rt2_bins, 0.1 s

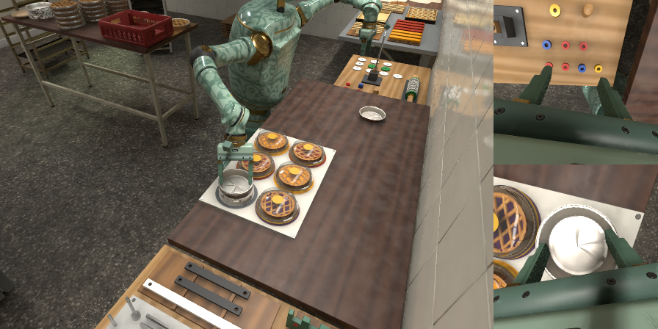R 308 -792 73, 20 -38 -90, -89 -46 -1, 83. L 474 333 139, 9 -1 -100, -17 -99 0, 68. Base. Camera 678 -1430 790, -35 67 -66, 89 46 0

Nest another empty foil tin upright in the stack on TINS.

0 128 127 122 128 128 128 56 128 128 128 128 128 128 98 128 128 128
